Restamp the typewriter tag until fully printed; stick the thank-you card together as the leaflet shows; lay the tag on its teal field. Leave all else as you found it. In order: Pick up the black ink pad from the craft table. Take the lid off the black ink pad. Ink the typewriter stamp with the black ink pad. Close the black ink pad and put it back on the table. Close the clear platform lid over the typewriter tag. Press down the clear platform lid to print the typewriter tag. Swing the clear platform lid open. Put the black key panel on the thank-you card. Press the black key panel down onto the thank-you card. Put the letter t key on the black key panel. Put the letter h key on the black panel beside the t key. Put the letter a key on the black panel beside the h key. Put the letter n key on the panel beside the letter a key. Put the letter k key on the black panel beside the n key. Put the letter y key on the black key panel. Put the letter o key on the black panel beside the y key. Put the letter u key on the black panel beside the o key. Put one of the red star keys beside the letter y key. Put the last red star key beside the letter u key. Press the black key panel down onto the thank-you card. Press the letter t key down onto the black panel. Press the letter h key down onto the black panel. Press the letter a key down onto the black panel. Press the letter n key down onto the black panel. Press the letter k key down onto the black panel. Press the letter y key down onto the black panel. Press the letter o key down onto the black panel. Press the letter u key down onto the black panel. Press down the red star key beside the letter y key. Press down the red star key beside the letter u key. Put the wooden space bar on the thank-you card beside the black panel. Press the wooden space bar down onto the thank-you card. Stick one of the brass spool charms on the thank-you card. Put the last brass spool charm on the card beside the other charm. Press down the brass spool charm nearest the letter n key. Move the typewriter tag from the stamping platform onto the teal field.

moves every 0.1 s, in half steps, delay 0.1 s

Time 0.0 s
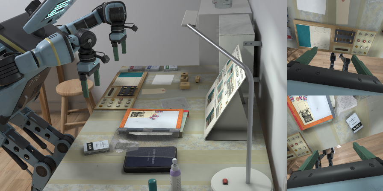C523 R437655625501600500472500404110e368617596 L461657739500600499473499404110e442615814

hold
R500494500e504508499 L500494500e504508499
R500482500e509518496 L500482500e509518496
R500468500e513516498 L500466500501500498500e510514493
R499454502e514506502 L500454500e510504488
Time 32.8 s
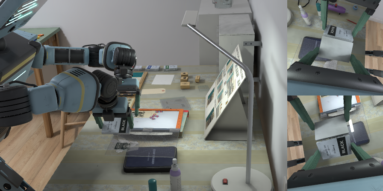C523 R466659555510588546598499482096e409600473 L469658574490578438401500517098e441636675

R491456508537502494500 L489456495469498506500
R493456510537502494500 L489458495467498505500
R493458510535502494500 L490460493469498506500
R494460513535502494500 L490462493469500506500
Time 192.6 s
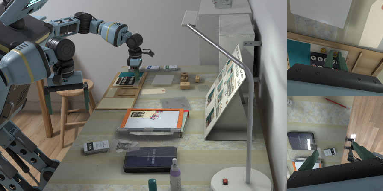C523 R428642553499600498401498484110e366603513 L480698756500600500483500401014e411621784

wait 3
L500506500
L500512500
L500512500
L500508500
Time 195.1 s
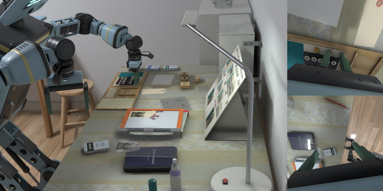C523 R428642553499600498401498484110e366603513 L480699752500600500483500402029e412621783

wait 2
L500498500
L500490500
L500490500
L498494499
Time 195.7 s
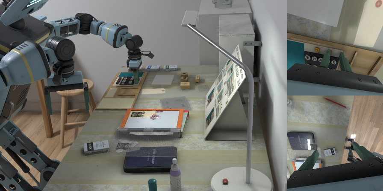C523 R428643553499600498401498484110e366603513 L480698752500600500483500402029e412621783

hold
hold
L502494501500500500540
L501484498500500500540
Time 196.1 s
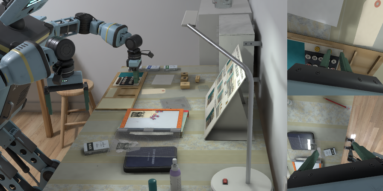C523 R428642553499600498401498484110e366603513 L479698752500600500483500402029e412621784

L501464482500498500540
L502448459500498500527e510480495
L504452422
L505464389
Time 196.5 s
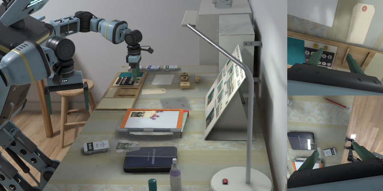C523 R428643554499600498401498484110e366603513 L480689745500600500484500401075e413619783

L506478373
L506490373e561494441
L506496373500500500500e561494433
L507498371e562498424
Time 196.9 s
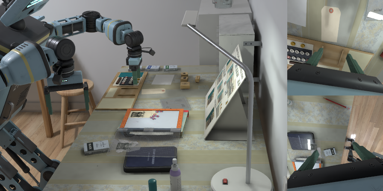C523 R428642553499600498401498484110e366603513 L481685717500600500483500401075e425617773

L507500371e560500415
L507500371e555500410
L506498373e548502406
L504502372501498498500e541506402
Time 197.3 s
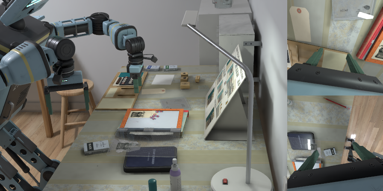C523 R428643553499600498401498484110e366603513 L482685689499600500483500401075e438616754

L507500371e535504394
L507504371e529506388
L507506371e519508385
L507508377e511514382
